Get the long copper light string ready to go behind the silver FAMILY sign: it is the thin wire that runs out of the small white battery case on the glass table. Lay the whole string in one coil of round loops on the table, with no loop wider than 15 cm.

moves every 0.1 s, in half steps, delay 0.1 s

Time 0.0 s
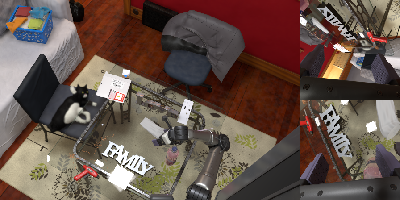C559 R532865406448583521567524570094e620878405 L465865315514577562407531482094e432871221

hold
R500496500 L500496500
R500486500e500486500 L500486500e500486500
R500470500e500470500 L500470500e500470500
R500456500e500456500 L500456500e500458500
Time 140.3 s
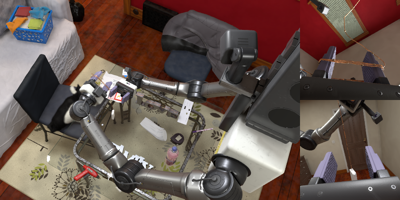C559 R475786426449469420415504553067e580799446 L463749426547498588427443537054e494776328

R521476536515514483500 L498500499453500414500
R522478534515514483500 L500500500453502414500
R522478534516514481500e545492545 L502500501454502413500
R522476534513514482500e542488548 L500500500454502413500
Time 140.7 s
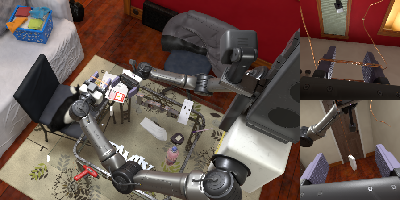C559 R480781433438485423422508561093e589798456 L463750427546499589412511546054e492774326

R524478535513514482500e541480552 L502500497454502413500
R523478537515514483500 L506500497454502413500
R523476537516514481500 L510498494453502414500
R523478537516514481500 L514500492453502414500
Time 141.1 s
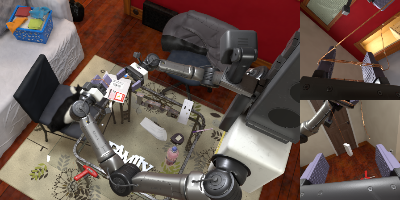C559 R484776440429501429430511570093e598792468 L464750426546498589441574533054e490772322

R523478537516514481500 L517500491454502413500
R524478535515514483500 L514502492454502413500
R523476537515514483500 L505500496453502414500
R524478538516514481500 L494498503453502414500
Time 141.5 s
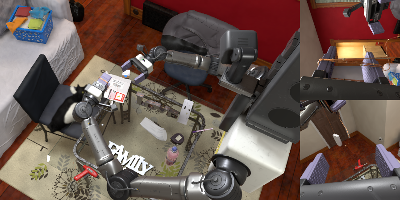C559 R489772448424518438439511579093e604783479 L466750424546498589499600503054e488770316

R524476538516514481500 L486500508453502414500
R525478536516514481500 L483500509453502414500
R524478538515514483500 L484500507453502414500
R524476538515514483500 L490500506454500413500
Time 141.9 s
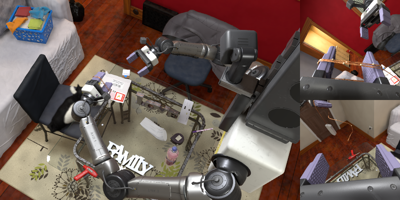C559 R494767456421535450449509586093e609772488 L464750426547498588557577472054e484764317

R524476538516514481500 L494500503454500413500
R525478536516514481500 L497500501453502414500
R524478535516514481500 L500498500453502414500e491482495
R525478536514514480500 L500500500454502413500
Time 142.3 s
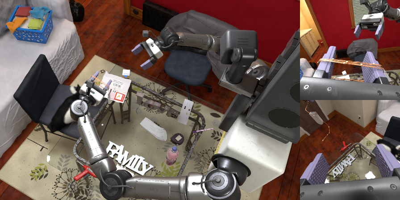C559 R499762464422550463460505591093e613764493 L463749426546498589588517455054e482760315

R524478535513512482500 L500502500455502418500
R519482530513510487500 L498500499462502431500
R515486523509508489500 L500498500471500446500
R511492513 L503500499482500464500
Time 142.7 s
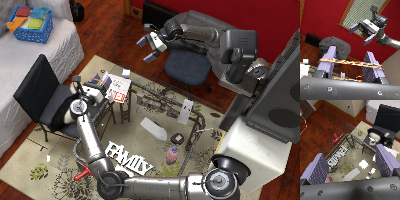C559 R504758470426562474468501595093e614757496 L463749426546499589579456458054e481756314

R505494508502502497500 L501500498489500480500
hold
L500500500499500497500
hold
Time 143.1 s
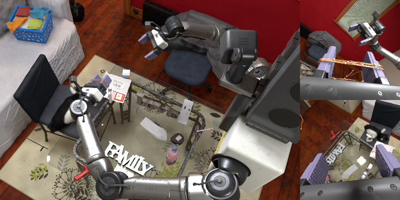C559 R505757472427564476470500595093e614756496 L463749426546498589572442462054e480755313

hold
hold
hold
hold
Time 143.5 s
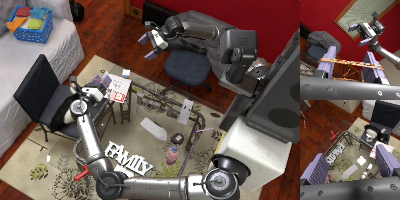C559 R505757472427564476469500595093e614756496 L463750426546498589572442462054e480756313

hold
hold
hold
hold
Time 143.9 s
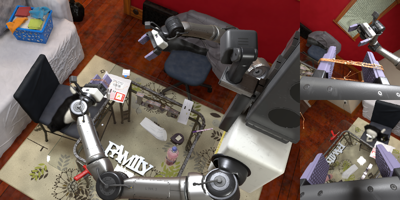C559 R505757472427564476469500595093e614756496 L463750426546498589572442461054e480756313

hold
hold
hold
hold
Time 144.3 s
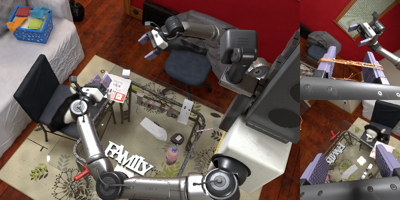C559 R505757472427564476469500595093e614756496 L463750426546498589572442461054e480756313

hold
hold
hold
hold
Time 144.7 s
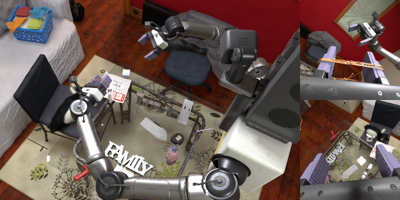C559 R505757472427564476469500595093e614756496 L463750426546498589572442461054e480756313

hold
hold
hold
hold
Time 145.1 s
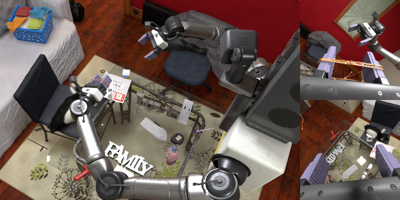C559 R505757472427564476469500595093e614756496 L463750426546498589572442461054e480756313

hold
hold
hold
hold
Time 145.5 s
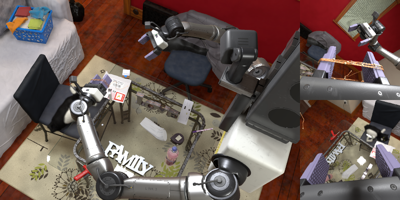C559 R505757472427564476469500595093e614756496 L463750426546498589572442461054e480756313

hold
hold
hold
hold
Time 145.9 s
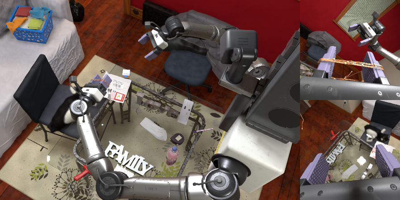C559 R505757472427564476469500595093e614756496 L463750426546498589572442461054e480756313

hold
hold
hold
hold
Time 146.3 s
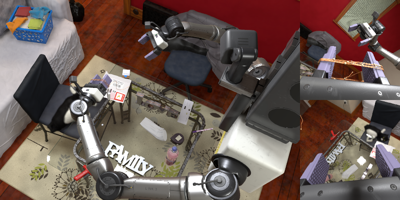C559 R505757472427564476469500595093e614756496 L463750426546498589572442461054e480756313

hold
hold
hold
hold
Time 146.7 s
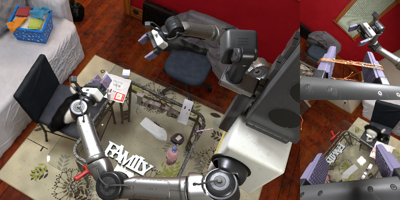C559 R505757472427564476469500595093e614756496 L463750426546498589572442461054e480756313

hold
hold
hold
hold
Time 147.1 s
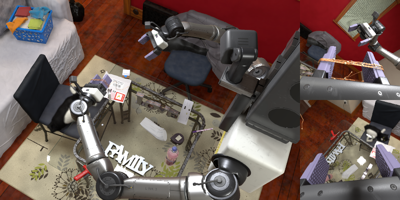C559 R505757472427564476469500595093e614756496 L463750426546498589572442461054e480756313

hold
hold
hold
hold
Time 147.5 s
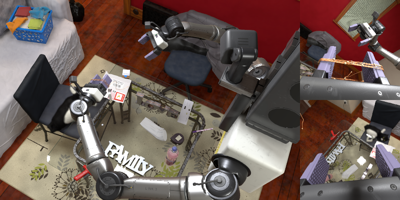C559 R505757472427564476469500595093e614756496 L463750426546498589572442461054e480756313

hold
hold
hold
hold
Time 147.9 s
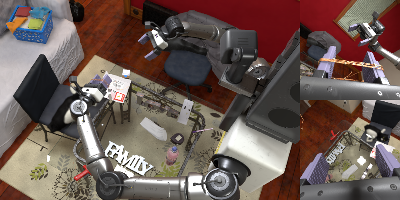C559 R505757472427564476469500595093e614756496 L463750426546498589572442461054e480756313

hold
hold
hold
hold
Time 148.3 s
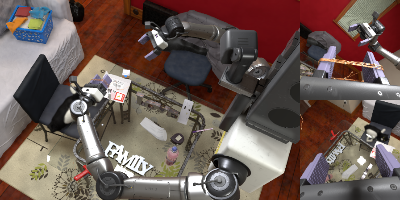C559 R505757472427564476469500595093e614756496 L463750426546498589572442461054e480756313

hold
hold
hold
hold
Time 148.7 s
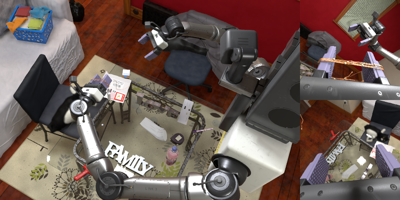C559 R505757472427564476469500595093e614756496 L463750426546498589572442461054e480756313

hold
hold
R500502500 L500502500
R500508500e500508500 L500508500e499506502
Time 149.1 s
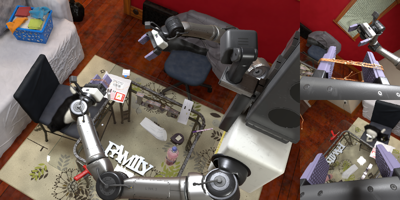C559 R505757472427564476469500595093e614756496 L463750426546498589572442461054e480756313

R500516500e500516500 L500514500e499514502
R500522500e499524502 L500522500e499522502
R500526500e499528502 L500526500e499528502
R500534500e500536500 L500534500e500534500
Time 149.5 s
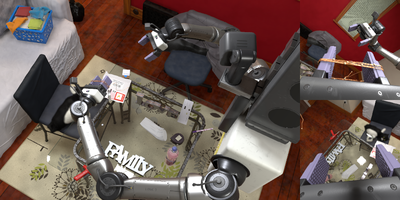C559 R505761472427564476469500595093e614761496 L463753426546498589572442461054e480760313

R500540500e500540500 L500540500e500538500
R500546500e500544500 L500548500e500544500
R500552500e503548499 L500552500e502548501
R500550500e503546499 L500550500e502546501
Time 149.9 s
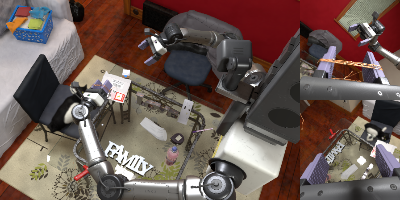C559 R505770472427564476469500595093e614770496 L463762426546498589572442461054e480769313

R500546500e500542500 L500546500e502544501
R500540500e500540500 L500542500e500542500
R500540500e500540500 L500540500e500540500
R500540500e500540500 L500540500e500540500
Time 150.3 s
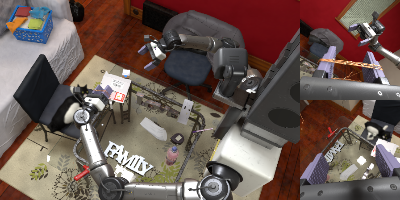C559 R505779472427564476469500595093e614779496 L463772426546498589572442461054e481778314

R500540500e500540500 L500540500e500540500
R500538500e500540500 L500538500e499538502
R500536500e500538500 L500536500e499538502
R500538500e500538500 L500536500e500538500
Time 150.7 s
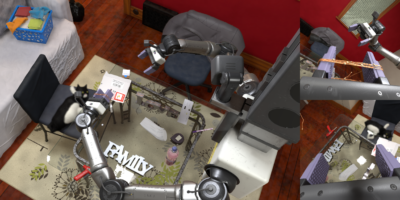C559 R505788472427564476469500595093e614787496 L463780426546498589572442461054e481786314

R500538500e500538500 L500538500e500538500
R500540500e500538500 L500540500e500538500
R500540500e500538500 L500540500e500538500
R500538500e500538500 L500538500e500538500
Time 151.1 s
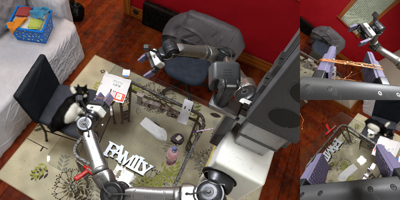C559 R505796472427564476469500595093e614795496 L463788426546498589572442461054e481794314

R500536500e500538500 L500538500e500538500
R500534500e499538502 L500534500e499536502
R500540500e500540500 L500540500e500540500
R500540500e500540500 L500538500e500540500
